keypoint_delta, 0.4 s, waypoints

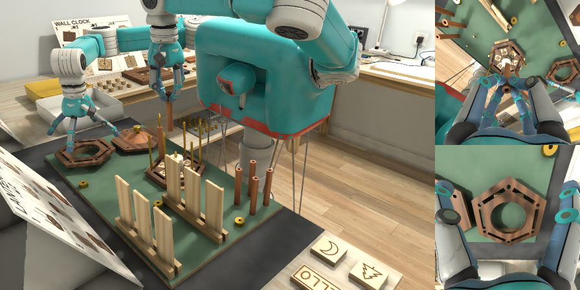R -369 439 837, 0 100 1, -100 0 2, 126, tips 0 -94 109, 94 0 110, 0 94 110, -94 0 110. L -110 275 746, 1 100 0, -70 1 -71, 11, tips 0 11 123, 12 0 123, 0 -13 123, -12 0 123. Base. Camera 524, 1 48 88, 100 -2 0

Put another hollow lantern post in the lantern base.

Rt500500500i500500500m500500500r500500500 L445509510509499505486500495t500499500i496500498m500503498r504500498 B500500500
